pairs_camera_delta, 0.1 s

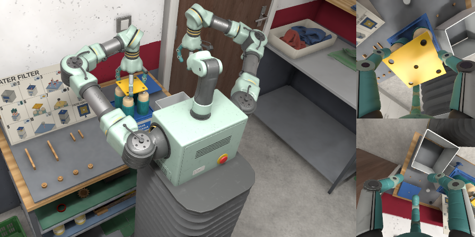R 49 -259 1609, -11 72 68, -87 26 -42, 59, tips 0 -38 146, 32 18 146, -33 19 146. L -203 -148 1517, -10 72 69, 84 -31 45, 110, tips 0 59 147, 58 -32 147, -56 -31 147. Base. Camera 2065, 11 -72 -68

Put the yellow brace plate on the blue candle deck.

R: position x=+0 y=+0 z=+0 grip=-1 thumb thumb_x=+0 thumb_y=+0 thumb_z=+0 index index_x=+0 index_y=+0 index_z=+0 middle middle_x=+0 middle_y=+1 middle_z=+0 | L: position x=+1 y=+4 z=+5 rotation rx=+0.1 ry=+0.1 rz=+0.7 grip=-15 thumb thumb_x=+0 thumb_y=-9 thumb_z=+0 index index_x=-26 index_y=+7 index_z=+0 middle middle_x=+25 middle_y=+6 middle_z=+0 | base forward=+0 left=+0 turn_left=+0.0
